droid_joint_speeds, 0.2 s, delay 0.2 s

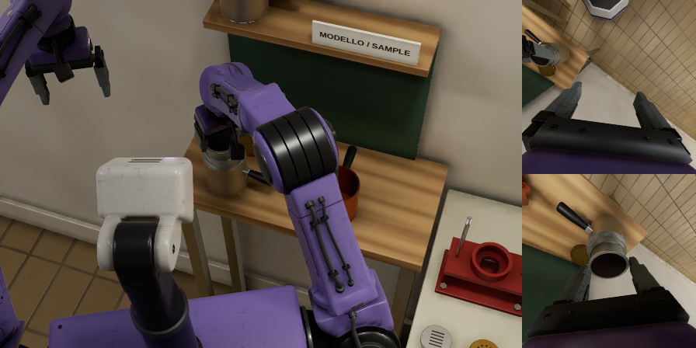R joints 152 -11 13 96 18 -42 4, 568 -92 153, 29 10 -95, -31 95 1, 70. L joints 145 7 30 62 13 -109 58, 569 144 327, 0 0 -100, 0 100 0, 94. Torso joints 753. Base. Camera -336 -101 1277, 58 -4 -81, -13 -99 -5

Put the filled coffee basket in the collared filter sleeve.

[-0.05, -0.01, 0.00, 0.01, -0.02, 0.07, -0.02, 0.28, 0.00, 0.00, 0.00, 0.00, 0.00, 0.00, 0.00, 0.00, 0.000, 0.000, 0.000, 0.00]
